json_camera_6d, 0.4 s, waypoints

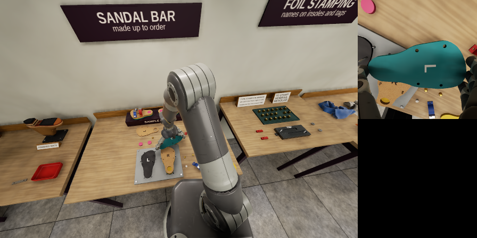R -63 164 894, 0 65 76, 83 -43 36, 152, tips 0 -109 165, 30 104 169, 0 109 166, -30 104 169. Base. Camera 1701, 0 -65 -76
{"arm": {"position": [-0.063, 0.164, 0.894], "rotation": [-0.559, -0.634, 0.535, 0.829, -0.426, 0.361], "gripper": 0.152, "thumb": [0.000, -0.109, 0.165], "index": [0.030, 0.104, 0.169], "middle": [0.000, 0.109, 0.166], "ring": [-0.030, 0.104, 0.169]}, "base": [0.000, 0.000, 0.000]}

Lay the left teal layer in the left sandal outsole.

{"arm": {"position": [-0.135, 0.219, 0.848], "rotation": [-0.902, -0.325, 0.282, 0.431, -0.683, 0.590], "gripper": 0.152, "thumb": [0.000, -0.105, 0.167], "index": [0.030, 0.104, 0.169], "middle": [0.000, 0.102, 0.170], "ring": [-0.030, 0.104, 0.169]}, "base": [0.000, 0.000, 0.000]}
